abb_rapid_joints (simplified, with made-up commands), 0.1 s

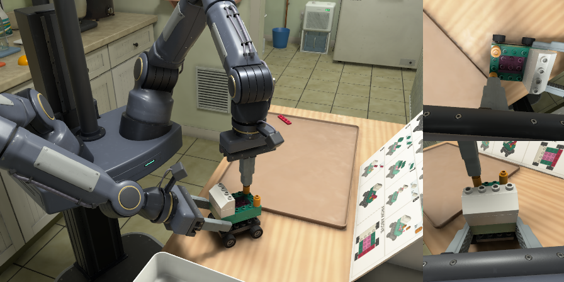R joints 27 52 34 109 64 15 -141, 513 -12 57, 34 80 -49, 92 -39 0, 63. L joints -20 43 1 81 -22 65 8, 521 71 114, -1 1 -100, -39 -92 0, 0. Torso joints 522. Base. Camera 936 -464 609, -60 62 -51, 72 69 -1
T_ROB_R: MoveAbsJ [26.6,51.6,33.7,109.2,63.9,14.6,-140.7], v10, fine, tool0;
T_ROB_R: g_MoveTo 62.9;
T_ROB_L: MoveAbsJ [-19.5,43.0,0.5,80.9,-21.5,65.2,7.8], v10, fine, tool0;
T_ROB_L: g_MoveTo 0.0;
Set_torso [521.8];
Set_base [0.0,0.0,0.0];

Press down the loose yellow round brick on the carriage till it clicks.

T_ROB_R: MoveAbsJ [26.3,51.6,33.1,109.1,63.7,14.6,-140.2], v30, fine, tool0;
T_ROB_R: g_MoveTo 53.0;
T_ROB_L: MoveAbsJ [-19.1,41.0,0.6,82.0,-21.4,65.9,7.0], v80, fine, tool0;
